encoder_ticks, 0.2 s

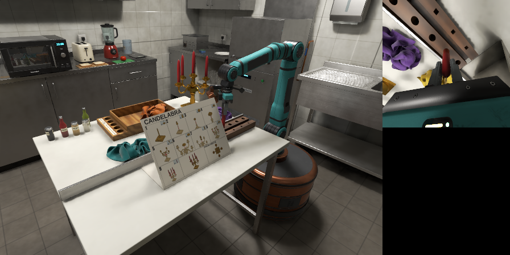R joints -73 -3 105 0 78 26, 222 535 141, 0 0 -100, -73 68 0, 20. Base. Camera -337 1586 663, 53 -70 -47, -79 -61 2
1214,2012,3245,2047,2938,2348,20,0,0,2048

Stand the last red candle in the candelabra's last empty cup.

1214,2011,3243,2047,2939,2349,0,0,0,2048
